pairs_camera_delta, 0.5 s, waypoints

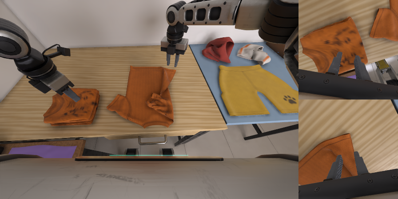R 123 -192 531, 11 56 82, 89 32 -33, 30. L -294 -14 381, 0 53 85, 84 46 -28, 32. Base. Head 0 58. Camera 1233, 0 -53 -85

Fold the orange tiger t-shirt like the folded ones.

R: position x=+17 y=-3 z=+47 rotation rx=+2.1 ry=-4.7 rz=+3.8 grip=-3 | L: position x=+0 y=+0 z=+0 rotation rx=+0.0 ry=-0.2 rz=+0.0 | base forward=+0 left=+0 turn_left=+0.0 | head pan=+0.0 tilt=+0.1
